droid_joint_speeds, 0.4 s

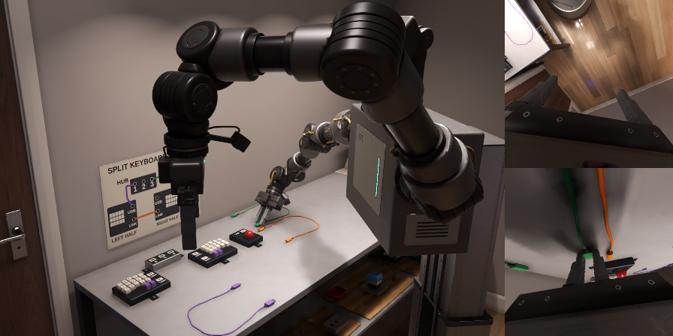R joints 26 74 -103 41 32 56 77, 327 -716 17, 47 43 -77, -68 73 0, 16. L joints 143 29 -138 87 -78 45 134, 534 348 494, 0 0 -100, 0 100 0, 110. Torso joints 824. Base. Camera 487 1058 816, -7 -95 -30, -100 7 0

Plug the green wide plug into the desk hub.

[0.45, 0.23, -0.38, 0.37, -0.16, -0.10, -0.13, 1.00, 0.00, 0.00, 0.00, 0.00, 0.00, 0.00, 0.00, 0.00, 0.000, 0.000, 0.000, 0.000]
